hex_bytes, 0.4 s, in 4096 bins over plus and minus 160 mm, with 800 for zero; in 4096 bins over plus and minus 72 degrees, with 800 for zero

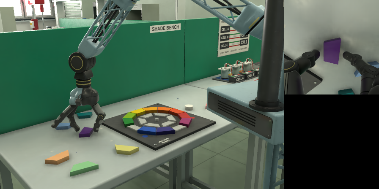R -245 476 1144, -3 100 0, -99 -3 12, 57, tips 0 -41 176, 30 125 157, 0 39 178, -30 125 157. Base. Camera 496, -1 29 96, 100 3 0

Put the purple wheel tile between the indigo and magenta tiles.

7F57FB855800800800A4A8008008008008008008007C6801800800800800800800
